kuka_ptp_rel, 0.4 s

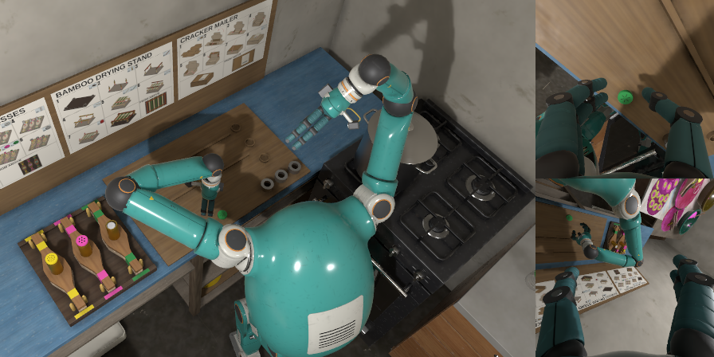R joints 168 53 -50 80 -37 92 154, 181 37 636, 0 66 -75, -64 58 51, 126, tips 0 -75 146, 12 74 147, -12 74 147. L joints 124 82 -96 140 -82 74 54, 346 196 88, -1 1 -100, 89 -46 -1, 48, tips 0 33 145, 12 -32 147, -12 -32 147. Torso joints 401. Base. Camera -459 524 1600, 46 -31 -83, -37 -92 13

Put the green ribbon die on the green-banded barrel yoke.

R: PTP_REL {A1 0.05, A2 -0.04, A3 -0.01, A4 -0.06, A5 -0.01, A6 0.03, A7 0.00}
L: PTP_REL {A1 -1.88, A2 -8.10, A3 0.22, A4 0.95, A5 -4.07, A6 -1.74, A7 9.44}
L: GRIP(47.7)
